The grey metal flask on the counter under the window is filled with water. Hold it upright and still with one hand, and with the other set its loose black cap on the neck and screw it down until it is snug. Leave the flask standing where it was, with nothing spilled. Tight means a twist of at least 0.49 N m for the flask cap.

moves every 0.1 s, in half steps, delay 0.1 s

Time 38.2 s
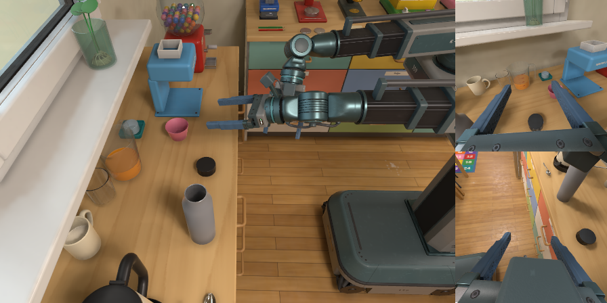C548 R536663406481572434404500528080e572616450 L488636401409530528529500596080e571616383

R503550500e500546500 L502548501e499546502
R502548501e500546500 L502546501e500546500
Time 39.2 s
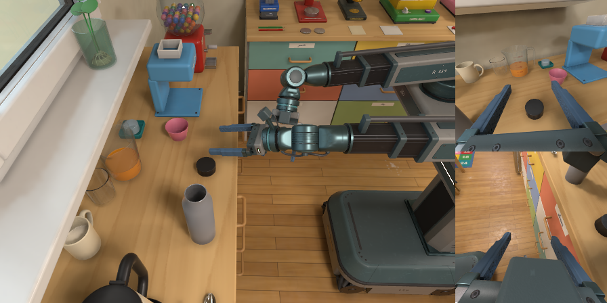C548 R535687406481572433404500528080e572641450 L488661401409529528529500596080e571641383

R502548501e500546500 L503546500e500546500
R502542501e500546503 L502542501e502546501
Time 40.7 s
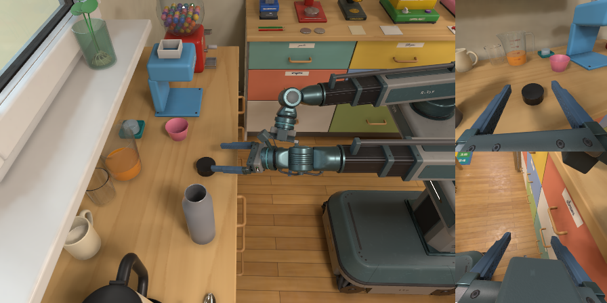C548 R536706406481571433404500528080e573662451 L488679401408528528529500596080e571662383

R500550500e498546499 L502550501e499546502
R502546501e500546500 L502544501e500546500
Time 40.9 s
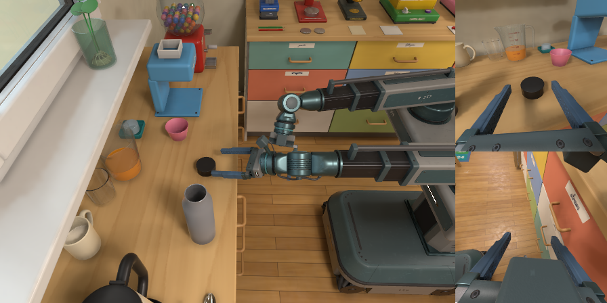C548 R536712406481572433404500528080e572667450 L488685401409529528529500596080e571667383

R503538500496500502500e502546504 L502536501e503546500
R503522500e502532504 L503522500e503532500
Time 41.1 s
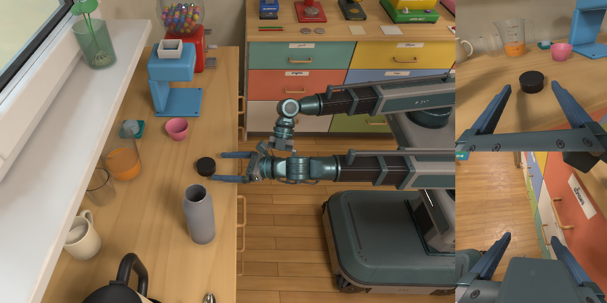C548 R535717406481572433404500528080e572672450 L488690401409529528529500596080e571672383

R502506501
hold
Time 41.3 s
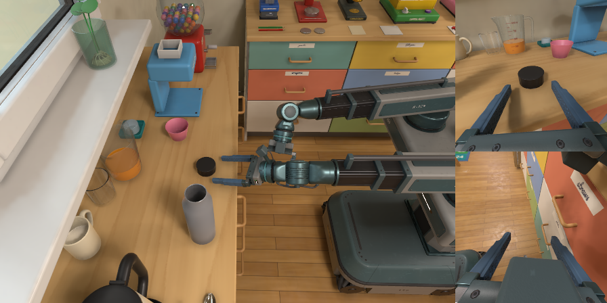C548 R536720406480571432404500528080e573676451 L488694401408528528529500596080e571676383

hold
hold
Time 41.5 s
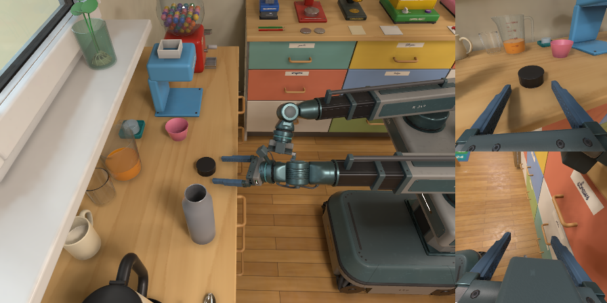C548 R536720406480571432404500528080e573676451 L488693401408528528529500596080e571676383

L493496502
L485496506
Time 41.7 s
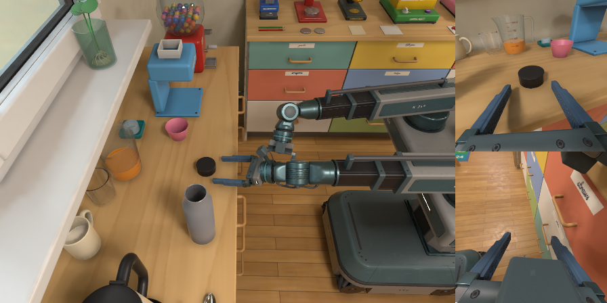C548 R536720406480571432404500528080e573676451 L488693401408528528529500596080e571676383

L473496510
L463496512
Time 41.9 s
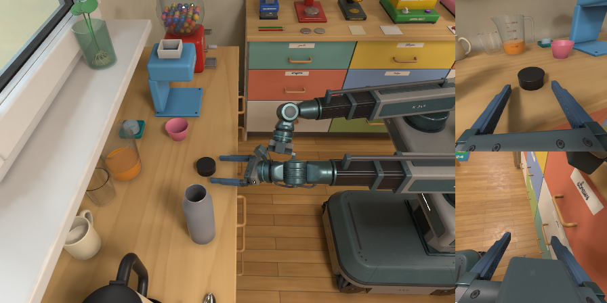C548 R536720406480571432404500528080e573676451 L486693402408528528529500596080e570676383

L458496513
L460496513
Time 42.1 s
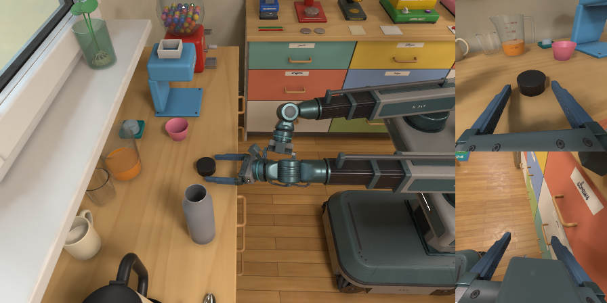C548 R536720406480571432404500528080e573676451 L481693403408528528529500596080e566676384

L470496510
L480496507
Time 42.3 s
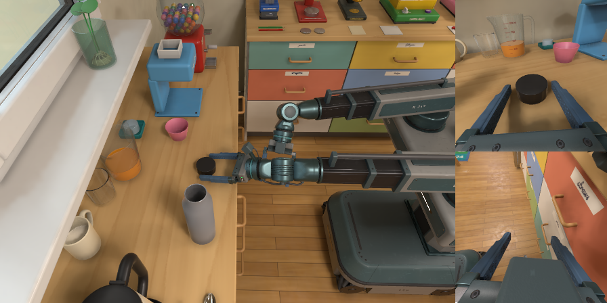C548 R536720406480571432404500528080e573676451 L477693404408528528529500596080e561676385

L490496503
hold
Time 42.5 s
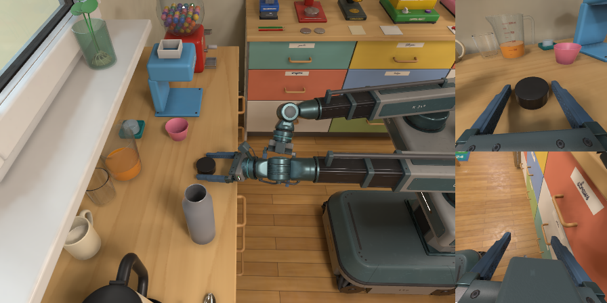C548 R536720406480571432404500528080e573676451 L475693405408528528529500596080e559676386

L503496500499500502460
L503496500499500502460
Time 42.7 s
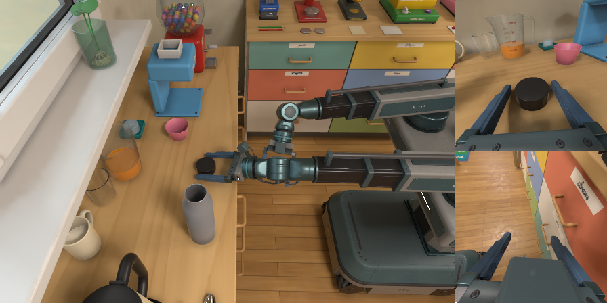C548 R536720406480571432404500528080e573676451 L475693405408528528529500596080e558676386

L502496501500500500460
hold
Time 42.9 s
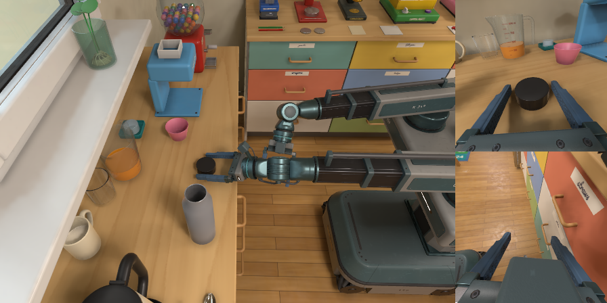C548 R536720406480571432404500528080e573676451 L475693405408527528529500596072e558676386

L500496500500500500460
L501496498500500500490
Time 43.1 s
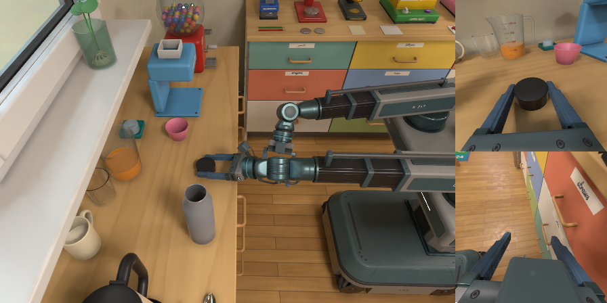C548 R536720406480571432404500528080e573676451 L475693405408527528529500596061e558676386

L503496500500500500490
L503496500500500500490
hold
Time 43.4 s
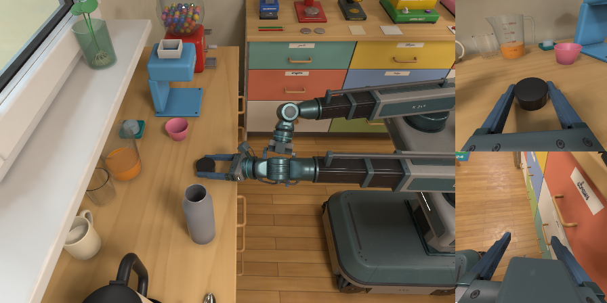C548 R536720406480571432404500528080e573676451 L475693405408527528529500596061e558676386

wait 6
L503496502
hold
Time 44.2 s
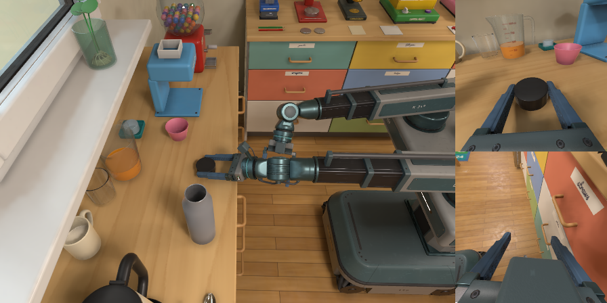C548 R536720406480571432404500528080e573676451 L475693405408527528529500596061e558676386

L503496500
hold
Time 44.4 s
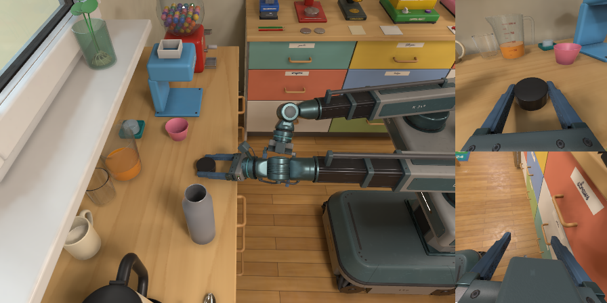C548 R536720406480571432404500528080e573676451 L475693405408527528529500596061e559676386

hold
R500492500 L502490501
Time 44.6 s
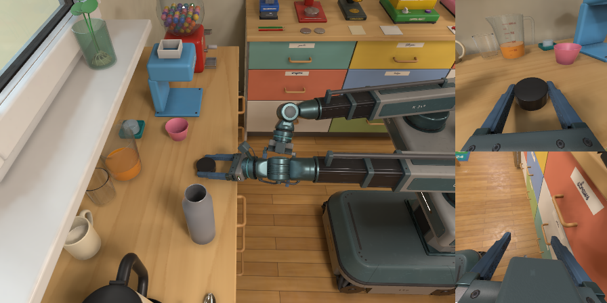C548 R536720406480571432404500528080e573676451 L475693405408527528529500596061e559676386

R500482500e498484499 L502480501e499484502
R503468500e500472500 L502466501e499472502
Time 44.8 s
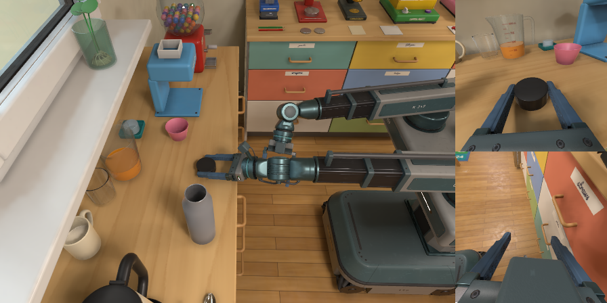C548 R535720406480571432404500528080e573675451 L475693405408527528529500596061e559675386

R503456500e500462500 L503456500e500462500
R503446500e500456503 L503444500e500456500
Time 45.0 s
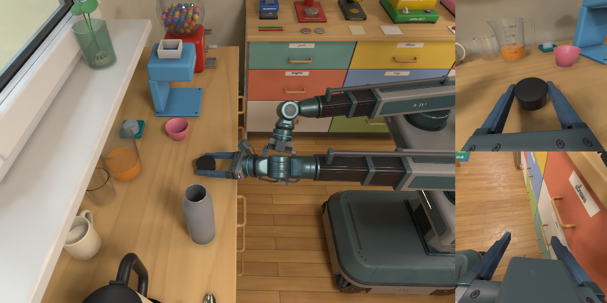C548 R535717406480571432404500528080e573673451 L475690405408527528529500596061e559673386

R500438500e501454506 L500436500e503454500
R502438501e501454506 L500438500e500454500
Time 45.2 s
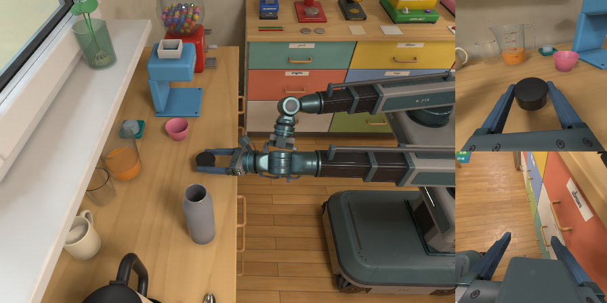C548 R536712406480571432404500528080e573668451 L475685405408527528529500596061e559668386

R502440501e499454504 L502442501e502454501
R503444500e499454502 L503444500e502454501
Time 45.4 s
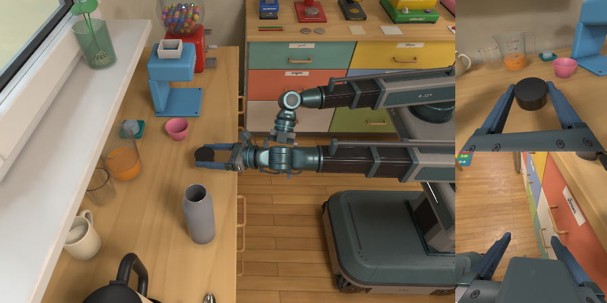C548 R535707406480570431404500528080e573663451 L475679405408526528529500596061e559663386

R501444498e499454502 L503444500e502454501
R501444498e498454499 L503444500e500454500
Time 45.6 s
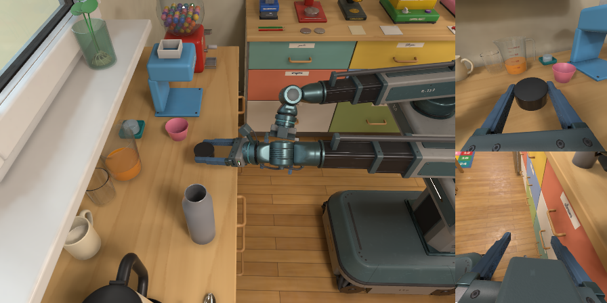C548 R536701406480569431404500528080e573658452 L475674405408526528529500596061e559658386

R500446500e497454500 L502446501e499454502
R502446501e499454502 L502446501e499454502
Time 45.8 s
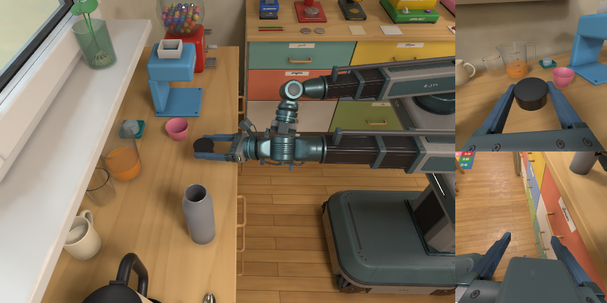C548 R536696406480569431404500528080e573653451 L475669405408526528529500596061e559653386

R503446500e499454502 L502446501e499454502
R503444500e499454502 L503444500e500454500
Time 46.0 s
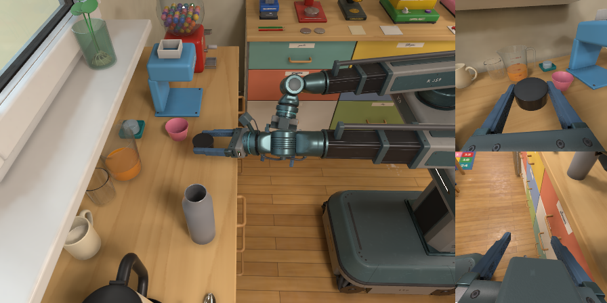C548 R535692406480570431404500528080e573648451 L475664405408526528529500596061e559648386

R503442500e499454502 L501444498e500454500
R502444501e499454502 L501444498e500454500
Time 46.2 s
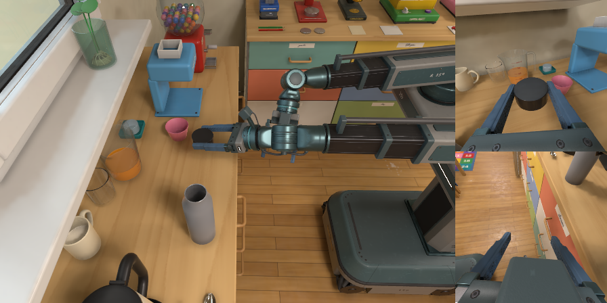C548 R536687406480570431404500528080e573643451 L475659405408526528529500596061e559643386

R500450500e497454498 L502450501e499454502
R500462500e496458495 L502462501e498458503
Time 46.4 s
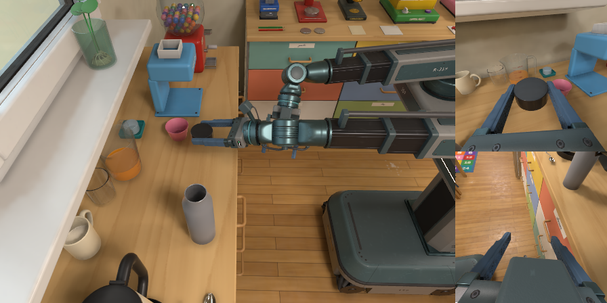C548 R536682406480569431404500528080e573638451 L475654405408526528529500596061e559638386

R503474500e498474496 L502476501e499474502
L503488500500500500500
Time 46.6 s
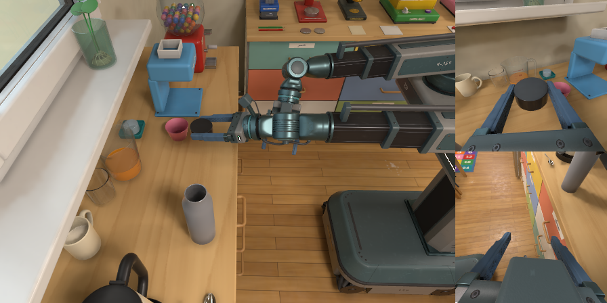C548 R535677406480571432404500528080e573633451 L475650405408527528529500596061e559633386

R502498501 L503496500
hold
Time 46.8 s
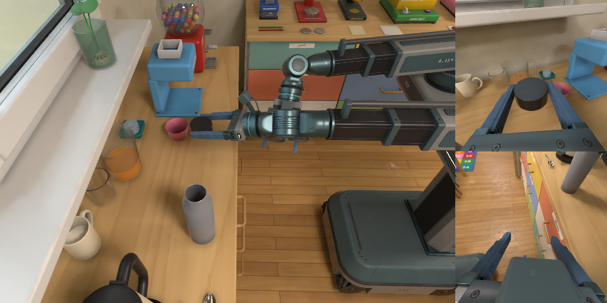C548 R536676406480571432404500528080e573632451 L475649405408527528529500596061e559632386

hold
hold
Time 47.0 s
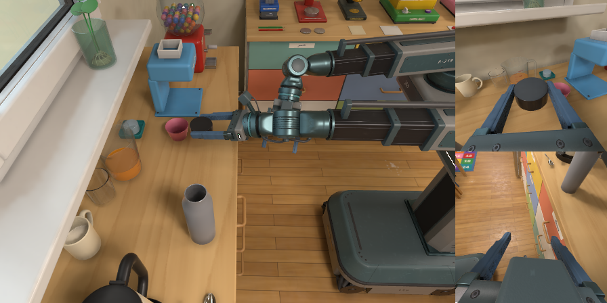C548 R536677406480571432404500528080e573632451 L475649405408527528529500596061e559632386

R492494491 L510498487
R478492479496498502500 L516500472500500500500
R460490463496498502500 L529500449501500498500
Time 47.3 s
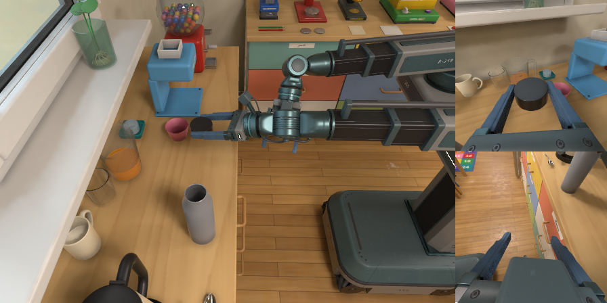C548 R535676405480571432404500528080e572632450 L476649404408527528529500596061e559632385

R446488452493498502500 L538502433501500498500
R433484442492498504500 L547500418501500498500
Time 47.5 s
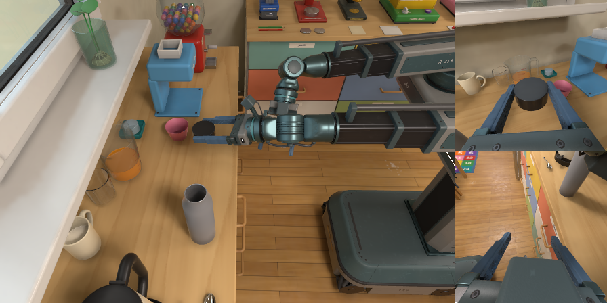C548 R531676402480570431404500527080e568632448 L478650399408528528529500596061e561632381

R427482437490498503500 L550498410
R422482434490500503500 L551494406502500501500
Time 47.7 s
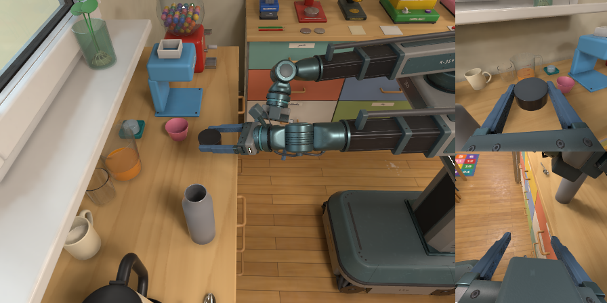C548 R524674396480568429404499526080e561632444 L483650391408529528529499596061e566632374

R422482434490500503500 L549490405503500502500
R421480435490500503500 L548486403504500505500
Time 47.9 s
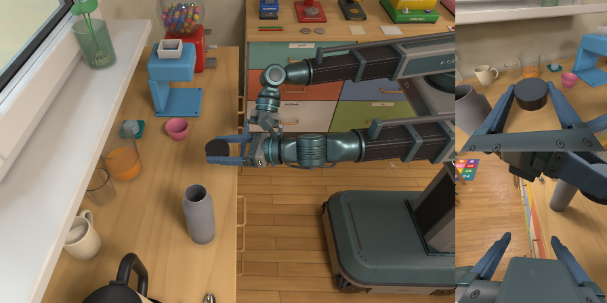C548 R516673389480565427403500526080e553632439 L488650381408528529529499596061e571632366

R421480435490500503500 L547482405502498507500
R420480437490502503500 L545478404501498508500
